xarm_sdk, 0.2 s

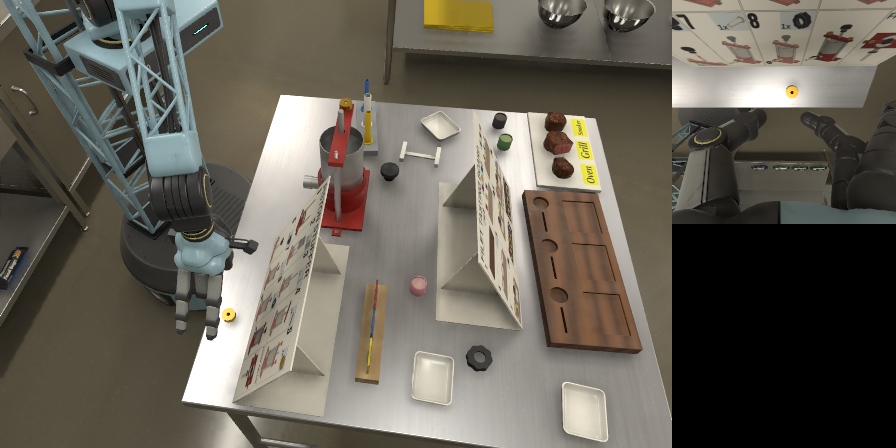R 640 -362 160, -1 1 -100, 36 -93 -2, 45, tips 0 -36 176, 30 125 157, 0 33 178, -30 125 157. Base. Camera 1127 -638 1024, -33 48 -81, 84 54 -2
arm.set_servo_cartesian([640.2, -361.8, 159.9, -179.1, 0.4, 20.8])
arm.set_gripper_position(253)
arm.move_thumb(0.0, -35.6, 175.9)
arm.move_index(30.3, 124.7, 156.9)
arm.move_middle(0.0, 33.1, 177.8)
arm.move_ring(-30.3, 124.8, 156.8)
base.move(0.0, 0.0, 0.0)

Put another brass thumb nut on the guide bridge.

arm.set_servo_cartesian([640.3, -378.9, 107.4, -179.6, 0.2, 15.4])
arm.set_gripper_position(256)
arm.move_thumb(0.0, -36.0, 175.7)
arm.move_index(30.3, 124.6, 157.5)
arm.move_middle(0.0, 33.3, 177.9)
arm.move_ring(-30.3, 124.2, 157.3)
